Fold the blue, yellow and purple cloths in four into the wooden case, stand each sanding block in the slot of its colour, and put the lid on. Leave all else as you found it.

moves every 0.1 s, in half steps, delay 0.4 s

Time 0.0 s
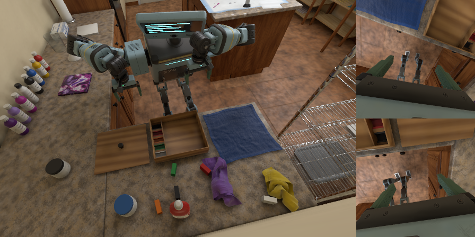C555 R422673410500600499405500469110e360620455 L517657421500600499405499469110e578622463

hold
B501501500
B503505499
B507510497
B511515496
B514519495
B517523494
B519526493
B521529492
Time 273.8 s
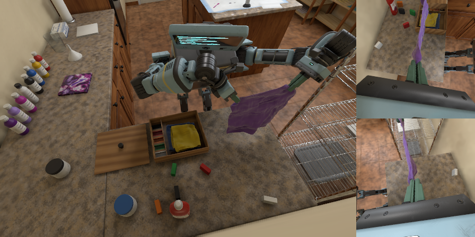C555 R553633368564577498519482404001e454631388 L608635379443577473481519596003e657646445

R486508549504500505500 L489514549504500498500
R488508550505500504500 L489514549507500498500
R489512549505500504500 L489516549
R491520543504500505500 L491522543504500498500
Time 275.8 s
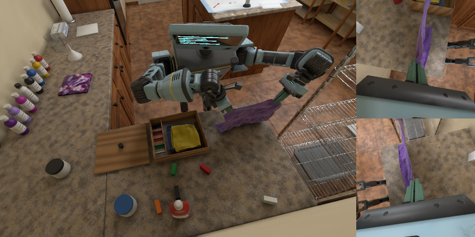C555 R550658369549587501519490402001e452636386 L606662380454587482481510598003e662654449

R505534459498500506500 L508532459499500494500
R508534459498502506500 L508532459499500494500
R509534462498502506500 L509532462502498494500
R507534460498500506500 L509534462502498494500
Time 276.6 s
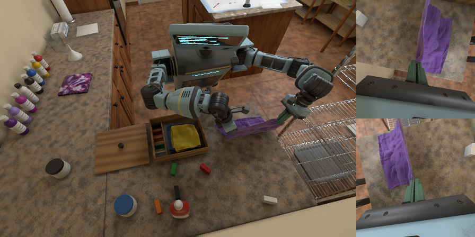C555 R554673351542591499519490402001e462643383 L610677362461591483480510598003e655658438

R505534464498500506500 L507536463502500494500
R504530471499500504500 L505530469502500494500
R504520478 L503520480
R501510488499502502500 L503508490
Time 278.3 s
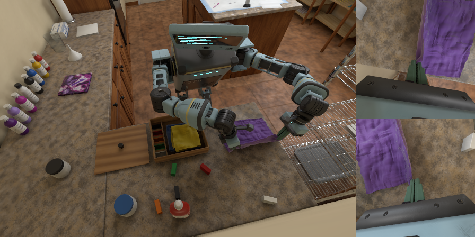C555 R556687341533594491517484403001e468647381 L612691351471594483486513598003e650661431

R492512544489506504500 L492508531494514491500
R493510542489506504500 L492510531496516489500e515496521
R492512541489504504500 L492514531494516488500
R490518540489504504500 L493514532492518487500
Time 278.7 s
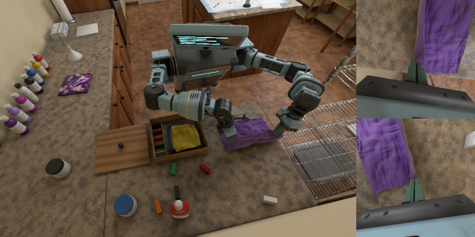C555 R554688350531593482514477404001e463643382 L611691357475595482495518598003e653662435

R490520540489506504500 L493516532495518486500
R493520540489506504500 L493518530495518486500
R493520540489504504500e505482506 L493518530495518486500
R491520538489504504500 L495518531495518486500
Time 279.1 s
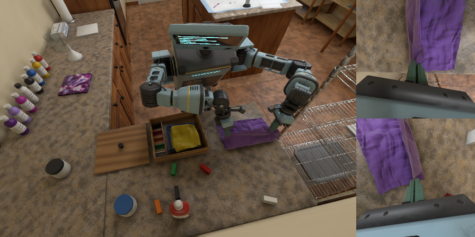C555 R552691359527592473511469406001e460640383 L609694364480596480508522597003e656662439

R491522538490506507500 L495520531494518485500
R491522538490506507500 L493520530495518486500
R491526536492506504500 L493522530497518488500
R491528536495504504500 L491526528498518486500
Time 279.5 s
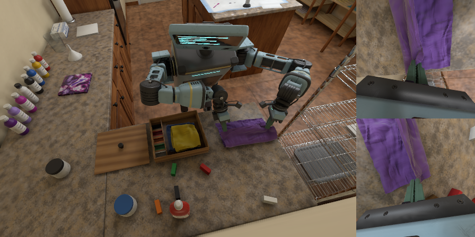C555 R551695368523590464509461408001e461637384 L607697370488597477524525594003e659663443

R491530536494504505500 L493528527499520484500
R492530534494504505500 L493528527501520486500
R495524526496504505500 L496522522501514488500
R495518516e516498502 L496516515502510491500
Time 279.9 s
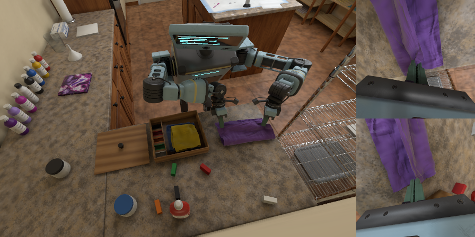C555 R548700376518588456506454411001e464636385 L606702377494597475540525588003e661664446

R497510510 L497508508501506496500
hold
R500500500498500499500 L500500500
hold
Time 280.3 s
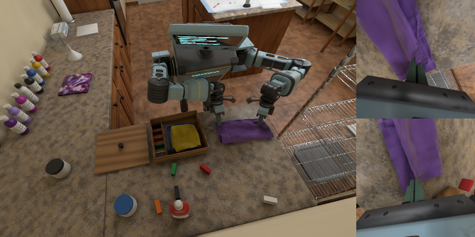C555 R547707384513586451505450413001e470636385 L604708383502597475554520582003e661666446

hold
R500500503 L502500501
R500500507
R499500512 L499502504502500501500
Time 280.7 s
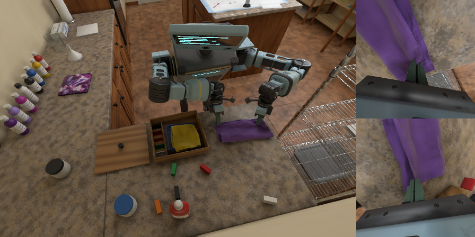C555 R546708384513586451505450414001e470636385 L604709384503597475556519581003e661666446

R498500513 L501502506
R498500516 L501502506503500500500
R499500514 L501502506504502501500
R499502512
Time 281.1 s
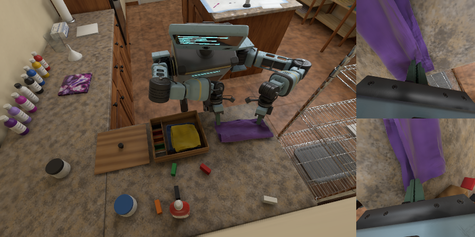C555 R546708385514586451505450414001e471636385 L604709384503597475556519581003e661666446

R498502509 L500500503
L500500503
hold
hold
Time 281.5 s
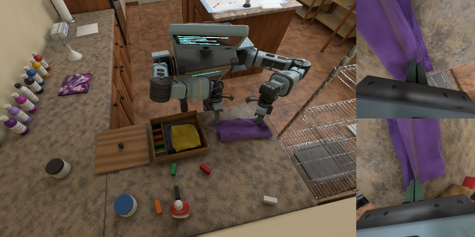C555 R546708389514586451505450414001e472635385 L604709385502597478556518581003e661666447

R499500502502502501519 L503498502503498500533
R499498502 L504496505
R500498503 L505496506503500500500
R500498503 L505496506
R499498504 L505496506503500500500e502492504
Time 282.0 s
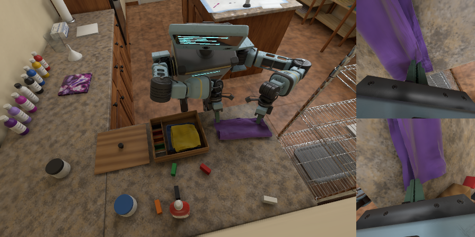C555 R546708389514586451505450414001e472635386 L604709386502597478556518581003e661666447

L502496507e502490504
R499498502 L502496507502500501500
R499498502 L504496505503500502500
L502498504
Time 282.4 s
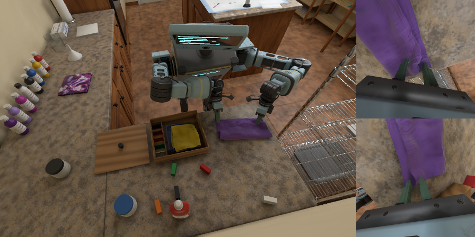C555 R546708390513586451505450413020e472635386 L605708387502598480556516581036e662666448

L502498501
hold
hold
hold
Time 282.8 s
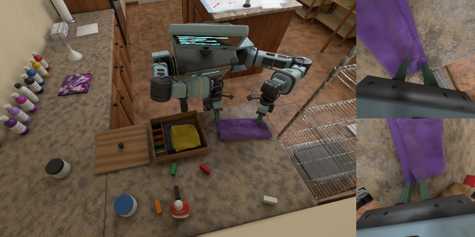C555 R546707390513586451505450413020e472635386 L606708388501598482556515582036e662664449

R500492503500502500500 L500492500500496500500
R501484508502504501500 L500482500503492500500
R502476511504506501500 L500474500504490501500
R500470513506508499500 L502468501505488504500
R500466513506510499500 L499462502505486504500
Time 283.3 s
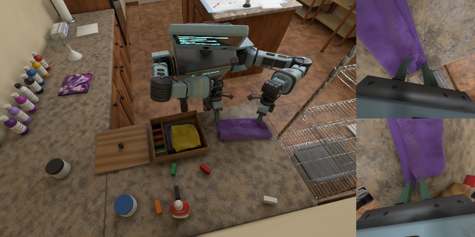C555 R546707391513586451505450413020e472635386 L606707389501598482556514582036e662664449

R500468513506508499500e502478511 L499464502505486504500
R502474511504506501500 L500472500503488502500
R501482508504506501500 L502480501503492502500
R499492504 L500490500
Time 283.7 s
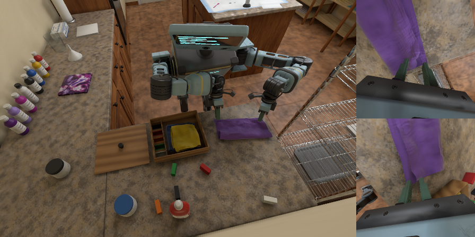C555 R546702393511588453501453412020e472632387 L606702389501599484549513586036e662662448

L500496500
R500500500
L500500500500498500500
hold
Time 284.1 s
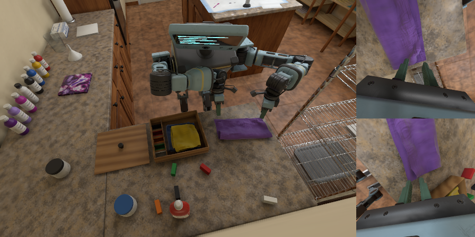C555 R546697395508589456496456410020e473629389 L606695389500599487541512591036e661659447

R500500500
hold
Re498522489
Re499550477
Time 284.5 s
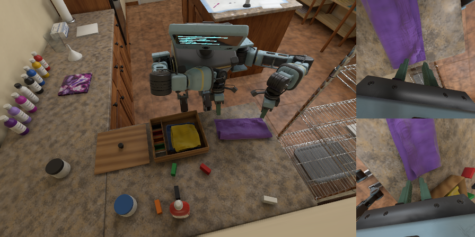C555 R546696395508589456496456410020e473629389 L606695389500599488540511591036e661659447

Re503562475
Re504560478
R500502500e504558481
Re509562484
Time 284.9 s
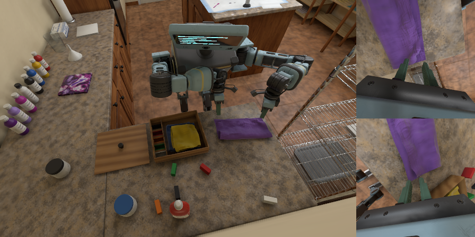C555 R546696396508589456496456410020e473631388 L606695389500599488540511591036e661659446

R500502500500500500534e511558488 L501500498500498500518
R501498498501506498500e506528495 L499498494503492500500
R505496496501512496500e506506499 L497496488503484500500
R509496494500518493500 L496496482504474501500
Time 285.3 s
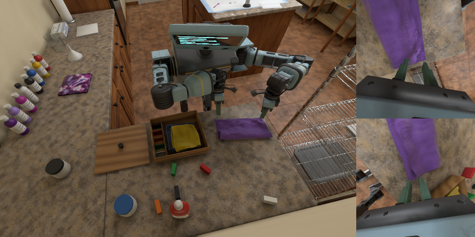C555 R546696395508589456495456410020e473647382 L606695389500599488540511591036e661660446

R514494495503522490500 L498496479504468501500
R514494495504522488500 L497496478507466500500
R512494494503522490500 L495494476507466500500e482488474
R512494494503524490500 L494496478506466499500e483488475
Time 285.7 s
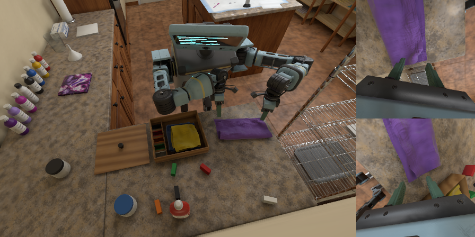C555 R547696395508590456489457410054e474651381 L606694387501599489532510594054e660659445

R514494495501524488500 L494496478504466501500e484492478
R514494495501522488500 L497496478506466502500e484494478
R515492494504522488500e504500501 L495494476506464502500e481492479
R513494492504524488500e507506500 L494494478507466500500
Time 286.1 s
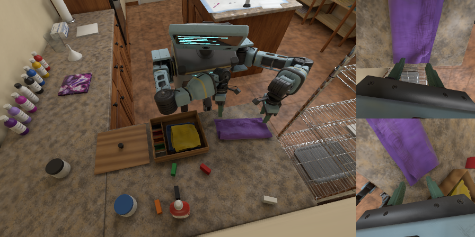C555 R550694394508590457470461413054e477652381 L605693382502600495506505600054e656657439

R512494494503524490500 L494494478506466499500
R514494495503522490500 L493494480504466501500
R515496496503522490500 L491496481504466501500e484488485
R514498498503524490500 L489500482506466502500e482478487
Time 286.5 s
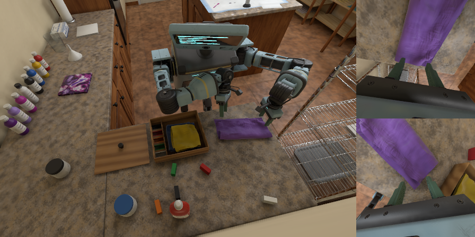C555 R553693392508590458449467421054e479652382 L604692376502600501476499597054e651655433

R512496497503524490500 L487500483506466502500e481476486
R514498495501522488500 L486500485506466499500
R518498496501522488500 L484500485504466498500
R524500495500524490500 L484502485504466498500
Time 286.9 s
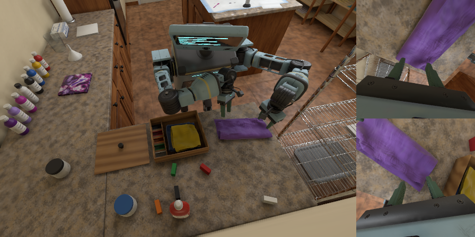C555 R556692391508590458435473429054e481653382 L602691373501600505454496589054e647654430

R526500495499524492500 L481502486504466495500
R527502497500524493500 L478504489504466495500
R527502500500526490500 L476506489504466495500
R529504501500524490500 L474508491504466495500
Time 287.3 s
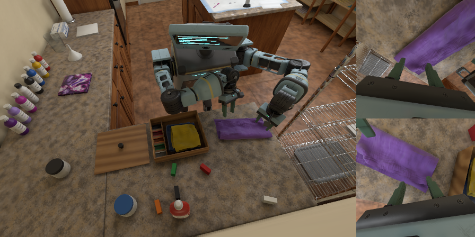C555 R559691390508590458421480442054e484653382 L599691369499600509432493573054e643651426

R528506499499524492500 L472508494504466495500
R528506499499524492500 L472508494504466495500e476490485
R529506501499524492500 L472508494502466494500
R527506500499524492500 L471508496502466494500
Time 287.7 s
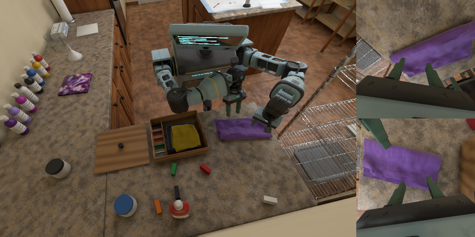C555 R566692390506590457409487460054e492654385 L593693366500599512413494550054e637651421

R527508500500524490500 L471510496504466495500
R527508500500524490500 L472508494504466495500
R527506500499524492500 L472508494504468495500
R522504501499518494500 L478506496502474497500
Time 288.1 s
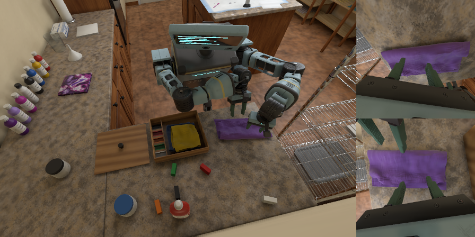C555 R572693390504589455403492476054e497655387 L587694365501599514404497528054e633649419

R514502501499512494500e517510507 L485504496501484498500
Re506508502 L494502498500492500500
L497500500
R500500500
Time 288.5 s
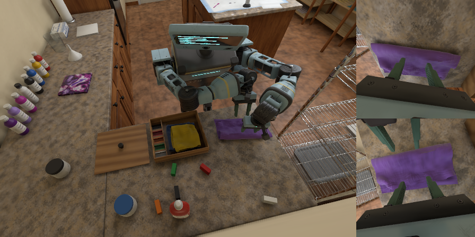C555 R578694390501589455400498494054e504656389 L581696364500598517400500503054e628650416

hold
R500502500 L500502500
R500508497 L502508501
R499516494500498500500e492494497 L503516502503498500500
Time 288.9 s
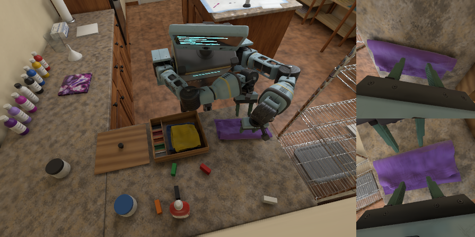C555 R579694390501589454400500498054e506658390 L580696364500598518400500498054e626650415

R498524493e488482496 L503522502
R496526492499496502500e490480497 L503528502503498500500
R496528492e492486497 L505530504503496500500
R499530492498498499500e494496495 L505528504503496500500
R499532492498498499500e495512496 L502530504e504510498
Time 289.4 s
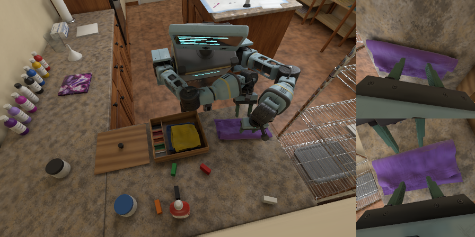C555 R579697389502589454400500497054e504656390 L580699364500598519400500497054e627652415

R498528493 L502530504
R500522497 L500524503
R500518500 L500518503
hold
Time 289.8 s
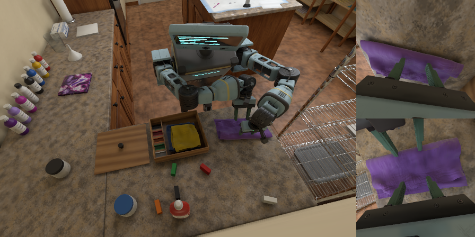C555 R578703388502588453400500495054e503654390 L581704365500598520400501495054e628654415

R500502500
L500500500
hold
hold
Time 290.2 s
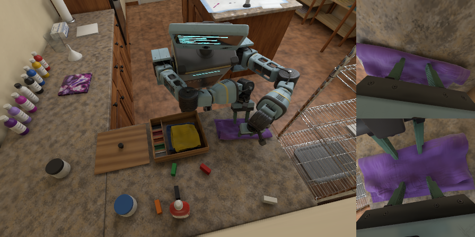C555 R578708387503588453400500494054e503658389 L581710365500598521400501495054e629656415

R500502500 L500504500
R500504497 L499506502
R500504497 L499506502
R500504497 L500506500
R500506497 L500506500
R500506497 L502506501
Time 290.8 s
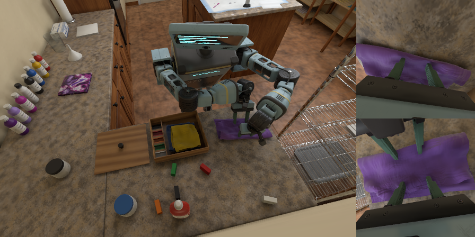C555 R578708387503588453400500494054e503658389 L581710366500598521400501495054e629657415

R500506497
R501504496 L500504500
R501504496
R501506498 L500506500
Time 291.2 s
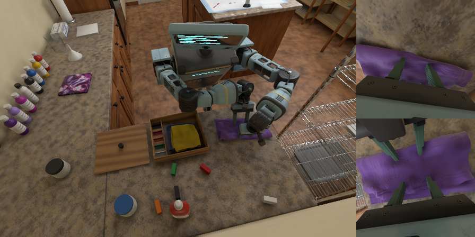C555 R578709386503588453400500494054e503658389 L581711366500598521400501495054e629657415

hold
R501506498
hold
hold
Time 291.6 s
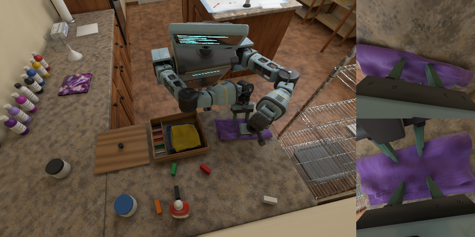C555 R578710386503588453400500494054e502659389 L581711366499598520400501495054e629657415

R501506498500500500497 L500506500502500501497
hold
R501506498502500501497
L500506500500500500497
R498506499500500500497
L500506500500500500497
R501506498500500500497
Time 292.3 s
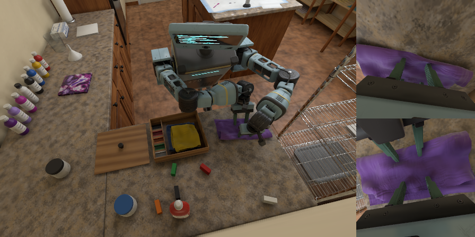C555 R578710386503588453400500494049e503659389 L581711366499598521400500495051e629658415

L500506500501500498497
R501506498502500501497
L500506500502500501497
R498506499500500500497
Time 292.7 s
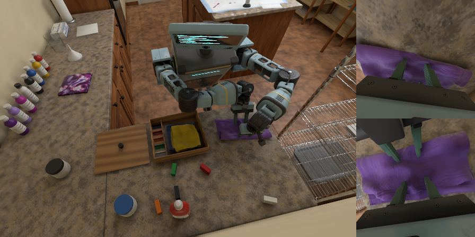C555 R578710386503588453400500494043e502659389 L581711366499598520400500495045e629658415

L500506500500500500497
R501506498502500501497 L500506500
R501506498 L500506500500500500497
R501506498500500500497
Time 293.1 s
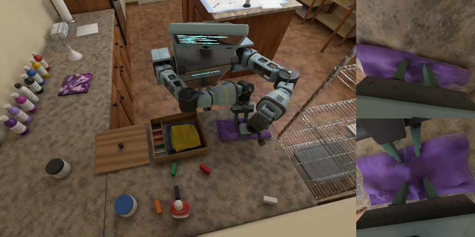C555 R578710386502588453400500495037e503659389 L581711366499598521400500495040e629658415

L501506498500500500497
R498506499500500500497
L500506500501500498497
R501508498502500501497
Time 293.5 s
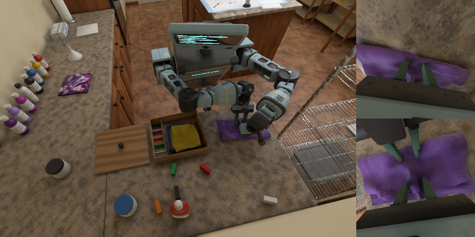C555 R578710386502588453400500495032e503659389 L581711366499598520400500494035e629658415

L500506500502500501497
R500506500500500500497
L503506500500500500497
R500506497502500501497
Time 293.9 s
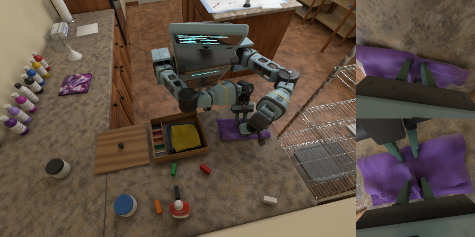C555 R578710385503588453400500495026e503659389 L581711366499598520400500494029e629658415

L500506500501500498497
R501506498500500500497
L500506500500500500497
R500506500500500500497
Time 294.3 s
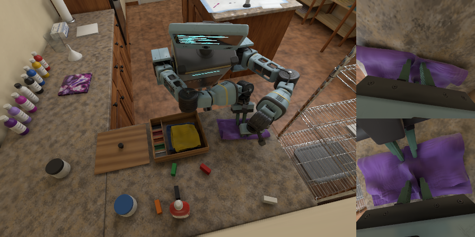C555 R578710385503588453400500495021e503659389 L581711366499598520400500494024e629658415

L503506500500500500497
R501508498502500501497
L500508500501500498497
R501506498500498500497
